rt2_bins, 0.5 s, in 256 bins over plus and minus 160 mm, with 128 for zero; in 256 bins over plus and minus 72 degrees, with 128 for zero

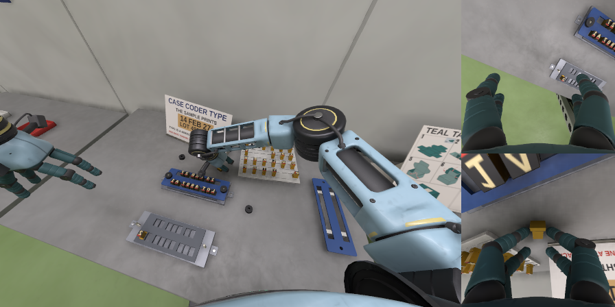R 544 -48 24, 32 -32 -89, 70 71 0, 24, tips 18 -21 131, 19 20 131, -19 21 131, -19 -20 131. L 382 341 235, 0 0 -100, 0 -100 0, 112, tips 19 66 131, 19 -66 131, -19 -66 131, -19 66 131. Base. Camera 131 -11 541, 66 -11 -74, -17 -99 0

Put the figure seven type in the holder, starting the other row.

0 128 128 128 128 128 128 228 128 134 128 128 122 128 128 122 128 128 136 128 128 128 128 128 128 128 0 128 128 128 128 128 128 128 128 128 128 128 128 128 128 128
